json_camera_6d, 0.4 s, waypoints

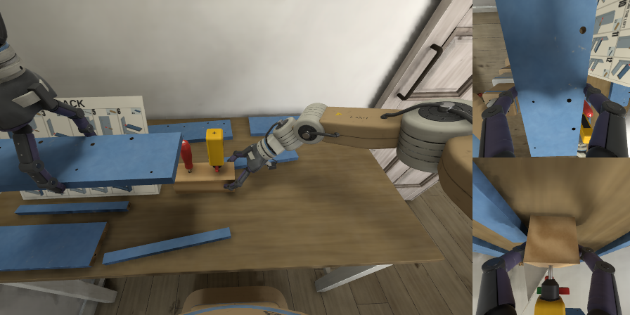R -28 56 614, -71 49 51, 5 75 -66, 62, tips 0 -39 145, 0 40 146. L -286 -1 340, 0 66 75, -6 -75 66, 103, tips 0 59 147, 0 -60 147. Base. Camera 544, 0 -66 -75
{"right": {"position": [-0.028, 0.056, 0.614], "rotation": [0.704, 0.446, 0.552, 0.047, 0.747, -0.663], "gripper": 0.062, "thumb": [0.000, -0.039, 0.145], "index": [0.000, 0.040, 0.146]}, "left": {"position": [-0.286, -0.001, 0.340], "rotation": [-0.998, 0.042, -0.036, -0.055, -0.749, 0.661], "gripper": 0.103, "thumb": [0.000, 0.059, 0.147], "index": [0.000, -0.060, 0.147]}, "base": [0.000, 0.000, 0.000]}

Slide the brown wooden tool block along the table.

{"right": {"position": [-0.056, 0.057, 0.613], "rotation": [0.703, 0.448, 0.553, 0.044, 0.748, -0.662], "gripper": 0.048, "thumb": [0.000, 0.002, 0.131], "index": [0.000, -0.019, 0.119]}, "left": {"position": [-0.286, -0.002, 0.338], "rotation": [-0.998, 0.043, -0.035, -0.055, -0.745, 0.665], "gripper": 0.088, "thumb": [0.000, 0.014, 0.141], "index": [0.000, 0.006, 0.133]}, "base": [0.000, 0.001, 0.000]}
